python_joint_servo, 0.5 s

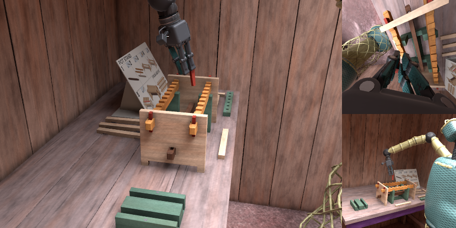R joints 127 6 43 85 -33 -78 -3, 725 36 336, -31 -13 -94, 73 -66 -15, 9. Torso joints 727. Base. Camera 611 1066 621, 14 -91 -40, -99 -16 0
arm.servo_j([2.217, 0.100, 0.751, 1.488, -0.582, -1.367, -0.045])
arm.gripper.move(0.009)
torso.move(0.727)
base.move(0.000, 0.000, 0.000)

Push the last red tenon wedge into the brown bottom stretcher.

arm.servo_j([2.126, -0.020, 0.830, 1.327, -0.679, -1.464, -0.333])
arm.gripper.move(0.000)
